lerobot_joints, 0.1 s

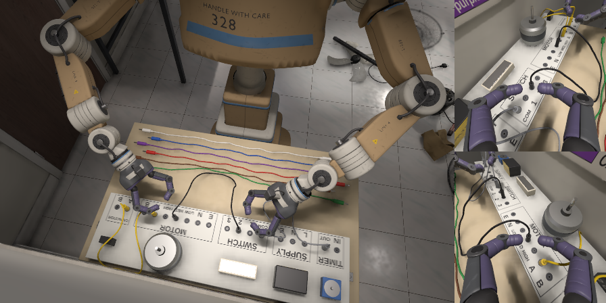R joints 73 40 -95 78 -22 9 156, 559 -151 126, 44 66 -61, 86 -51 5, 22, tips 0 -19 130, 0 19 130. L joints 67 32 -83 78 -29 -1 155, 556 87 127, 44 -66 -61, -85 -53 -4, 22, tips 0 19 130, 0 -20 130. Torso joints 583. Base. Camera 738 98 890, -44 -13 -89, -20 98 -4
{"right_j1.pos": 73.5, "right_j2.pos": 39.7, "right_j3.pos": -95.2, "right_j4.pos": 77.8, "right_j5.pos": -21.9, "right_j6.pos": 9.3, "right_j7.pos": 156.5, "right_grip.pos": 18, "right_thumb_x.pos": 0.0, "right_thumb_y.pos": -19.5, "right_thumb_z.pos": 130.2, "right_index_x.pos": 0.0, "right_index_y.pos": 19.4, "right_index_z.pos": 130.4, "left_j1.pos": 67.2, "left_j2.pos": 32.3, "left_j3.pos": -83.4, "left_j4.pos": 78.1, "left_j5.pos": -28.9, "left_j6.pos": -0.8, "left_j7.pos": 155.2, "left_grip.pos": 18, "left_thumb_x.pos": 0.0, "left_thumb_y.pos": 19.3, "left_thumb_z.pos": 130.1, "left_index_x.pos": 0.0, "left_index_y.pos": -19.6, "left_index_z.pos": 130.5, "t1.pos": 582.8, "forward.pos": 0.0, "left.pos": 0.0, "turn_left.pos": 0.0}

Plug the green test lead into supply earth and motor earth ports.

{"right_j1.pos": 83.1, "right_j2.pos": 41.0, "right_j3.pos": -98.3, "right_j4.pos": 82.6, "right_j5.pos": -34.2, "right_j6.pos": 8.4, "right_j7.pos": 154.7, "right_grip.pos": 17, "right_thumb_x.pos": 0.0, "right_thumb_y.pos": -19.3, "right_thumb_z.pos": 130.5, "right_index_x.pos": 0.0, "right_index_y.pos": 19.7, "right_index_z.pos": 130.3, "left_j1.pos": 76.1, "left_j2.pos": 35.6, "left_j3.pos": -85.2, "left_j4.pos": 83.6, "left_j5.pos": -42.1, "left_j6.pos": -1.0, "left_j7.pos": 155.0, "left_grip.pos": 17, "left_thumb_x.pos": 0.0, "left_thumb_y.pos": 19.2, "left_thumb_z.pos": 130.1, "left_index_x.pos": 0.0, "left_index_y.pos": -18.9, "left_index_z.pos": 130.5, "t1.pos": 582.9, "forward.pos": 0.0, "left.pos": 0.2, "turn_left.pos": 0.0}
